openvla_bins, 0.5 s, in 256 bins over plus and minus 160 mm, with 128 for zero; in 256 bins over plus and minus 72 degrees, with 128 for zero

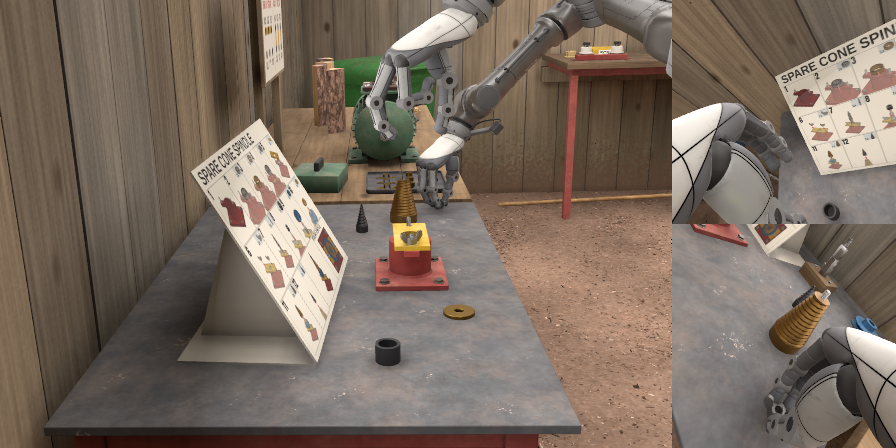R 232 -52 1725, 3 96 28, -85 18 -50, 9, tips 16 36 134, 26 62 136, 7 61 135, -11 44 67. L 102 -127 993, 4 96 29, 95 -12 28, 54, tips 13 -16 134, 25 -86 136, 7 -86 135, -11 -44 72. Base. Camera 474, -3 -96 -29

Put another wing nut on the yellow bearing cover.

121 67 89 128 129 128 0 128 126 129 128 129 129 128 130 129 128 129 125 128 128 128 128 128 128 132 128 128 128 128 128 128 128 128 128 128 128 128 128 128 128
